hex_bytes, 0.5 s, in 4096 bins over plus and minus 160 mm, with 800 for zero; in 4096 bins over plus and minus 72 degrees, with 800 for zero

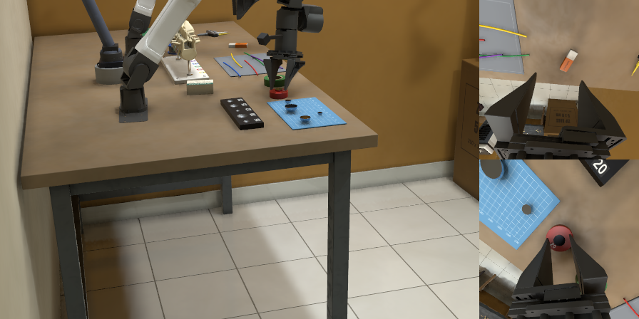R 83 518 1822, -8 97 -25, -94 2 35, 35. L -24 432 2383, 2 100 1, -15 -1 99, 75. Camera 548, -1 37 93, 100 3 0

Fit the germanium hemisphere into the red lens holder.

8278287777E47DD7F2013800800800800800800000
